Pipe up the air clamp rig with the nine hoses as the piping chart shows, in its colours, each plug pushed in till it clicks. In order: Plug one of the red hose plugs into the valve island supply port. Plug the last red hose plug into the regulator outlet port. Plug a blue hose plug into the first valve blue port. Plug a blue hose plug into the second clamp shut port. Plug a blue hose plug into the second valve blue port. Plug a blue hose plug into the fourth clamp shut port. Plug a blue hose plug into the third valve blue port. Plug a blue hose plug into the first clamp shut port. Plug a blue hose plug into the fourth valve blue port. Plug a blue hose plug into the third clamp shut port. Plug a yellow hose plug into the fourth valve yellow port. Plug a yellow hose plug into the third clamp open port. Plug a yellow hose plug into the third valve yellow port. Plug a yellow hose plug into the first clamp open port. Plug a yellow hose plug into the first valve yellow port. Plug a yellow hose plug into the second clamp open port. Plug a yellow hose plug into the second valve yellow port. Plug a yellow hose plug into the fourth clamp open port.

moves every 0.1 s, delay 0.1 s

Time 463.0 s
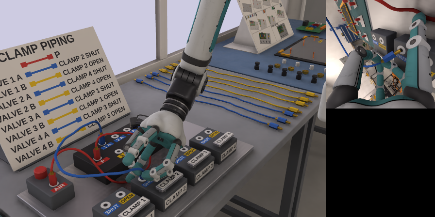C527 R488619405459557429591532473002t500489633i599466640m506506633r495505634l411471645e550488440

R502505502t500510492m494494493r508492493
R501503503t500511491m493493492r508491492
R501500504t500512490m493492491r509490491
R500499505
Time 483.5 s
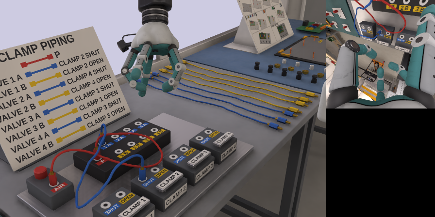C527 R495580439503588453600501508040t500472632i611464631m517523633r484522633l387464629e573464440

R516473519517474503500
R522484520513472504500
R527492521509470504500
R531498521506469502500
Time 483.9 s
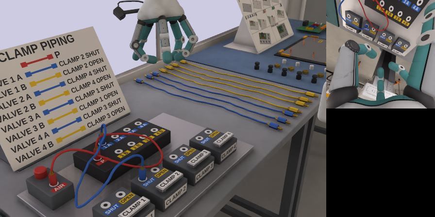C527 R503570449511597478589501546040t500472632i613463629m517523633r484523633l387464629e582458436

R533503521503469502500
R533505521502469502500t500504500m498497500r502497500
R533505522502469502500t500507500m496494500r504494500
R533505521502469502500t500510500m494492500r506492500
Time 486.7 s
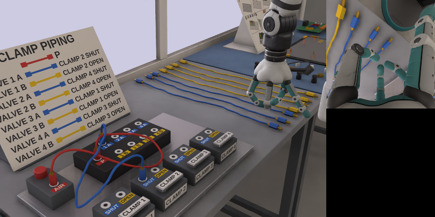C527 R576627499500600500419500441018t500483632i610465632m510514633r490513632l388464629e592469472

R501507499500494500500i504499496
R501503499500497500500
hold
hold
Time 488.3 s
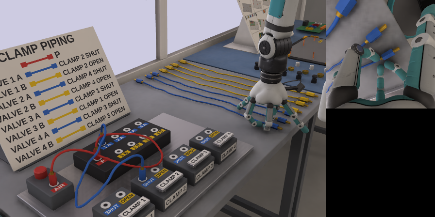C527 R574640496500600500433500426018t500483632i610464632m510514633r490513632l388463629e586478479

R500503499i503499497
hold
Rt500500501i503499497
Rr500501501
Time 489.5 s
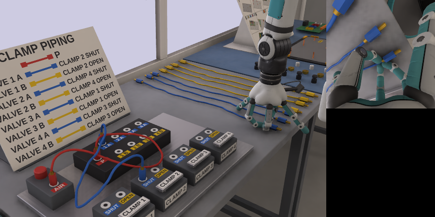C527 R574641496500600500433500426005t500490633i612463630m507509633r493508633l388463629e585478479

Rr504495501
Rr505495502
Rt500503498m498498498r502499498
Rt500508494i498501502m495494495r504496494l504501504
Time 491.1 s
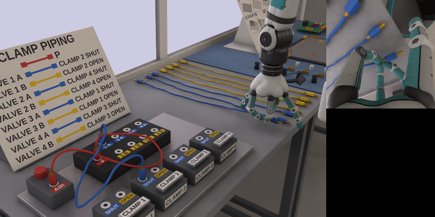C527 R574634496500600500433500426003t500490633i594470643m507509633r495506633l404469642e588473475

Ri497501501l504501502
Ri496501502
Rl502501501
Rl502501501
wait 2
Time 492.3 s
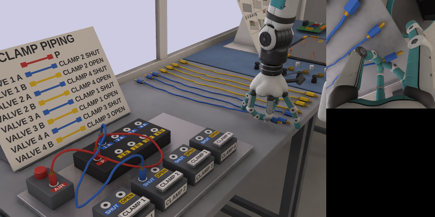C527 R574634496500600500433500426003t500490633i589471645m507509633r495506633l410471645e588472475

R499479496500514500500
R497467494500523501500
R494458493501529501500t500505496r504496496
R491455489501531500500t500506495m496495496r505495495
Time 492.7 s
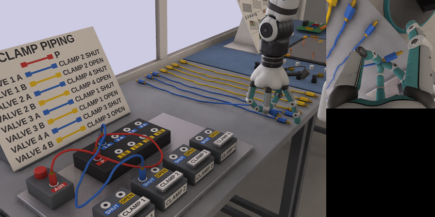C527 R573623494499600501415500447003t500490633i589471645m507509633r495506633l411471645e594462463

R489456487500532500500t500507494m495494495r505494494
R487458486501532501500t500508493m495493494r506493493
R487459484501532501500t500509492m494492493
R486459483501532500500t500510492r507492492
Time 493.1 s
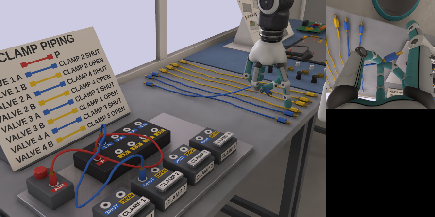C527 R567604489500600503400500493003t500490632i589471645m507508632r495506632l411471645e603452445

R486458484502532500500
R486458484502532500500
R486459484501532500500
R484462484501532499500
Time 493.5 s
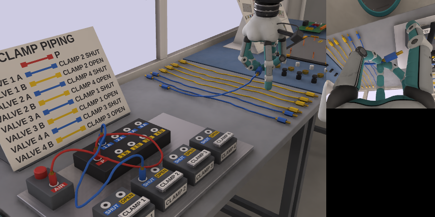C527 R561585481502600506409499541003t500490632i589471645m507508632r495505632l411471645e614448430

R481466485502532498500
R476473486503532497500
R472480488503532496500
R467488489503531494500
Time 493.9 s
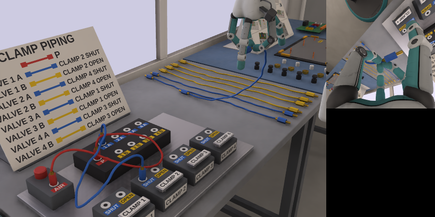C527 R551571474509599509439499579003t500490632i589471645m507508632r495505632l411471645e614448428

R463494490503531492500
R460499491503530490500m493492493
R459502491502530490500
R458504491501530490500
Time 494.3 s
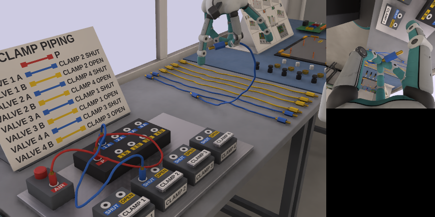C527 R535569469526596505481500598002t500490632i589471645m507508632r496505632l411471645e594453434

R459504491500530491500
R459503491499531494500
R459503491499531499500
R459503491500531502500
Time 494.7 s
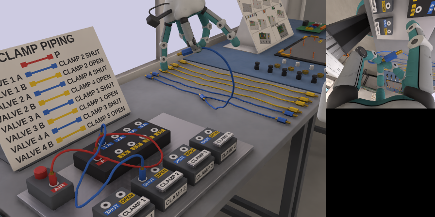C527 R516571464537592490528499596002t500490633i589471645m507507632r496505632l411471645e575463440

R459502490501531503500
R457503490501531503500
R456503490500532502500
R456503490500532502500
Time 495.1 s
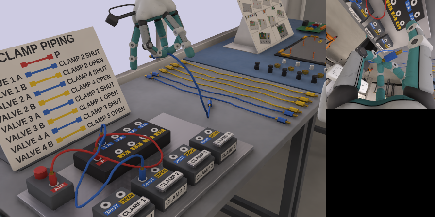C527 R496573459527593476569499572002t500490633i589471645m507507632r496505632l411471645e565471443

R457503490500532502500
R458507490496532500500
R460514491492530499500
R468528494488524498500
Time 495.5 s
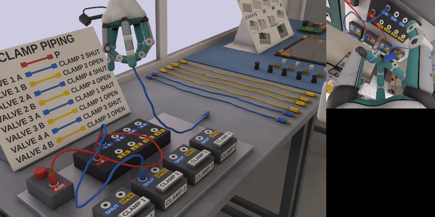C527 R476576454513592463595499532002t500490633i589471645m507507632r496505632l411471645e556482446

R478538496486517499500
R489543499486509500500t500511491r506492493
R497541500487505502500
R501528500489508510500
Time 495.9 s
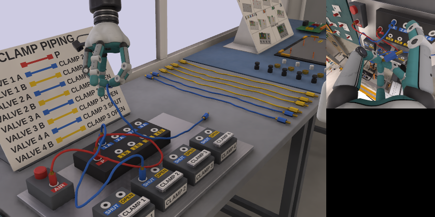C527 R467593451506582443599500511002t500490633i589471645m507507632r496505632l411471645e548498453

R503514500491513518500t500509493m494494494r505493494
R504508500492516520500t500510492m493493493r506492493
R503511501492516518500t500511491
R502518502489514513500
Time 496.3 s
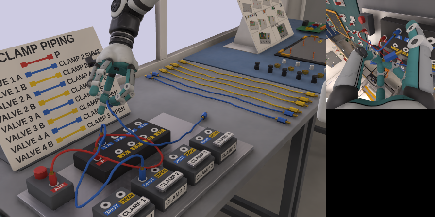C527 R466600451476571434597523490002t500490633i589471645m507507632r496505632l411471645e554492457

R501525501486512510500
R502526501491507506500
R502521501497502502500
R502514500t500509492m494494494r505493494
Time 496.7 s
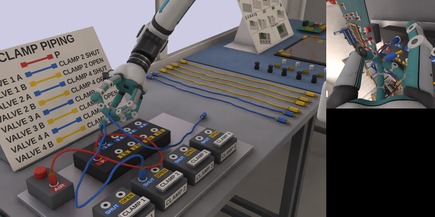C527 R465610451459557429591532473002t500490633i589471645m507507632r496505632l411471645e551500462

R502508500t500506495m495496496r503496496
R502503500t500505496m496497497r503496497
hold
hold
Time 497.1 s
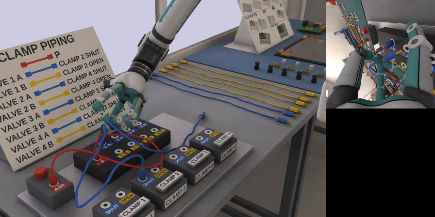C527 R466614451459557429591532473002t500490633i589471645m507507633r496505632l411471645e551502463

hold
hold
hold
R502498500
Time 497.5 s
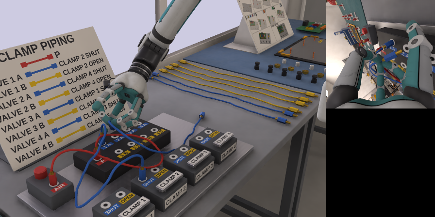C527 R466614451459557429591532473002t500490633i589471645m507507633r496505632l411471645e551502463

hold
hold
hold
hold
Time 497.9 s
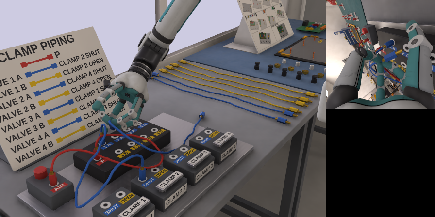C527 R466614451459557429591532473002t500490633i589471645m507507633r496505632l411471645e551501463

hold
hold
hold
hold
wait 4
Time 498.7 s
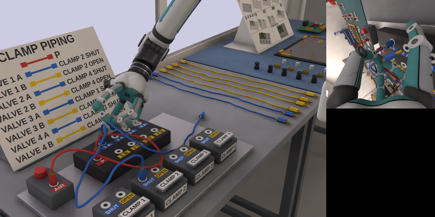C527 R466614451459557429591532473002t500490633i589471645m507507633r496505632l411471645e551501463

hold
hold
hold
hold
hold
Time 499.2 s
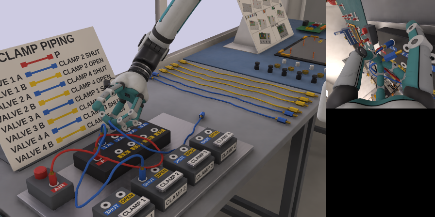C527 R466614451459557429591532473002t500490633i589471645m507507633r496505632l411471645e551501463

hold
hold
hold
hold
hold
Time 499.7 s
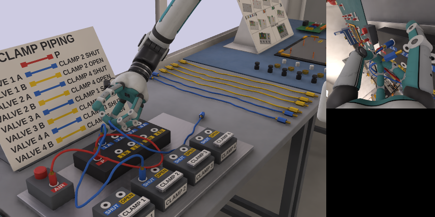C527 R466614451459557429591532473002t500490633i589471645m507507633r496505632l411471645e551501463

R501504502
R501509503499500500500
R502509500
R503506496
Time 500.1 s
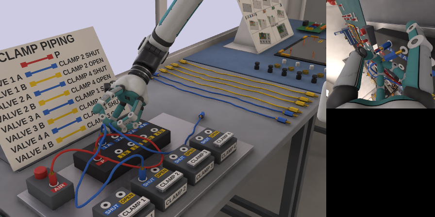C527 R466617451459556428591531473002t500490633i589471645m507507633r496505632l411471645e550504464

R503504494
R503503495
R502502498
R501501501
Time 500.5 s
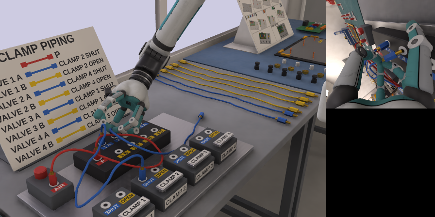C527 R466619449459556428591531473002t500490633i589471645m507507633r496505632l411471645e549505463

R501501503
R502501504
R502499505
R501496506t500506495
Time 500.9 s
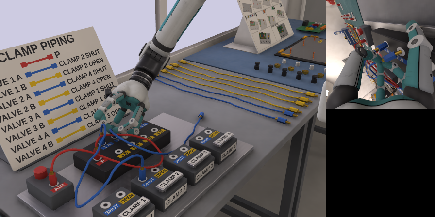C527 R466619451459556428591531473002t500490633i589471645m507508633r496505632l411471645e549506464

R501496508t500507494m495496496r504495496
R501497508t500508493m495495495r504494495
R502498507t500509492m494494494r505493494
R502498507t500510491m494493493r506493493
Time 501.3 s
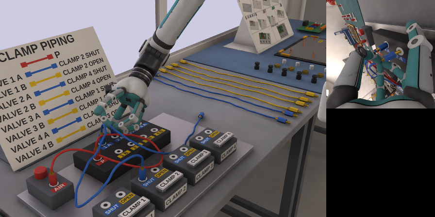C527 R466617453459556428591531473002t500490633i589471645m506508632r496505632l411471645e550506465

R501498508501500500500t500511491m494492493r506492493
R501499508503500500500
R501500508504500500500
R501501508503499499500
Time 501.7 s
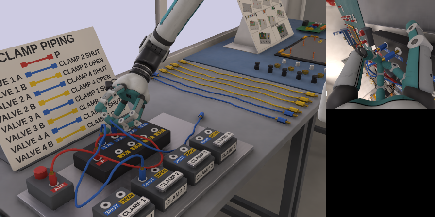C527 R466616456459558430591532474001t500490633i589471645m506507632r496504632l411471645e551504465

R501502508503499499500t500511491
R501501507503498499500i501500500
Rm494492493
R502500501501500500500
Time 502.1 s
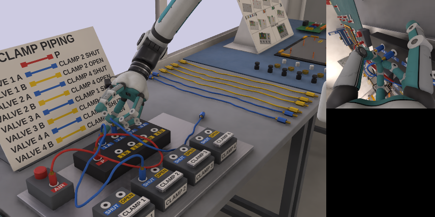C527 R466617458462561431592531477001t500490633i590471645m506508632r496504632l411471645e551505466

hold
hold
hold
Ri500500499
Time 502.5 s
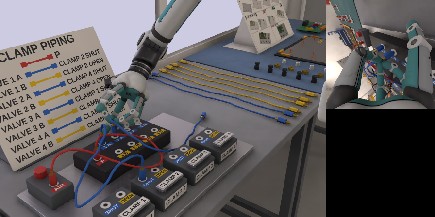C527 R466617458461561431592531477001t500490633i590471645m506508632r496504632l411471645e551505466

hold
hold
R501502500
R501504500
R502505501i500500501
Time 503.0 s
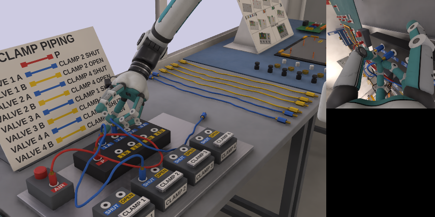C527 R466618458461561431592532477001t500490633i589471645m505508632r496504632l411471645e551505466

R502506501
R501507500
R501508500
R501508500
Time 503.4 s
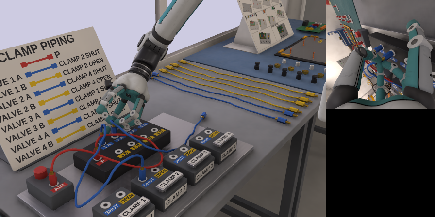C527 R466619458461561431592532477001t500490633i590471645m505508632r496504631l411471645e550506466

R501508500i500500499
hold
hold
hold
